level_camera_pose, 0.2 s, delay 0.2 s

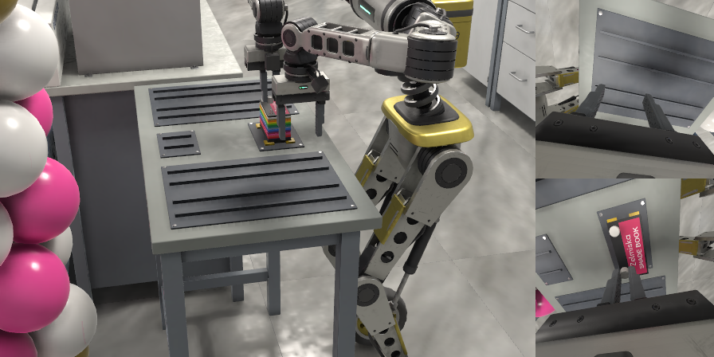R -4 652 1702, 0 100 0, 98 0 19, 15. L 59 642 1465, 0 100 0, -98 0 -19, 67. Base. Camera 765, -1 46 89, 100 1 0
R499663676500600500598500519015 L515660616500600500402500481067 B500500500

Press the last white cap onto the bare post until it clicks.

R500665673500600500598500519000 L515661616
